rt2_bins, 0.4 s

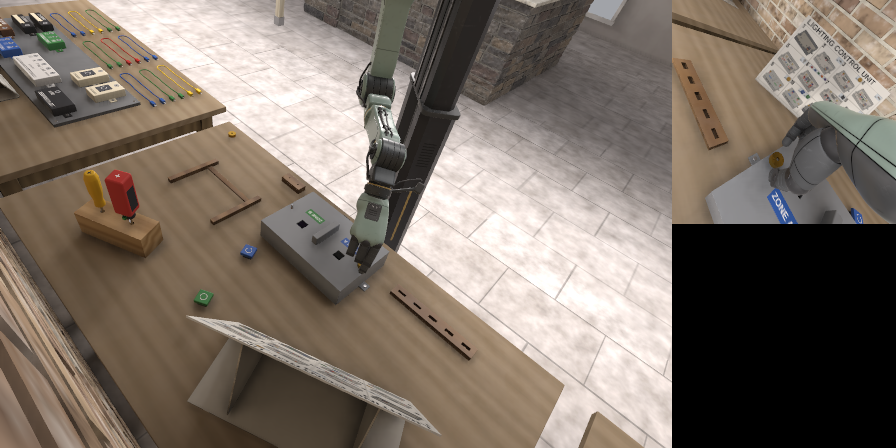R 107 549 95, 2 4 -100, 25 97 4, 27, tips 20 26 148, 20 92 150, 8 53 90, -13 48 80. Base. Camera 321 1163 835, -14 -69 -71, -99 2 17

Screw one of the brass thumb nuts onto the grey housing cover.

0 129 130 120 131 127 128 213 128 130 128 128 124 128 128 127 128 128 128 128 128 128 128
